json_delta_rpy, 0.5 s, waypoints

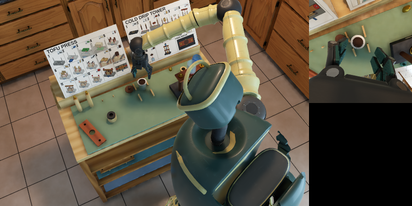R 742 -262 153, -2 0 -100, -83 -56 1, 75. Base. Camera -193 465 1627, 42 -36 -83, -71 -70 -6

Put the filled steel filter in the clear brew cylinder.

{"arm": {"position": {"x": 6.4, "y": 5.1, "z": -31.9}, "rotation": {"roll": 0.2, "pitch": -0.7, "yaw": 0.2}}, "base": {"forward": 0.1, "left": 0.1, "turn_left": 0.0}}
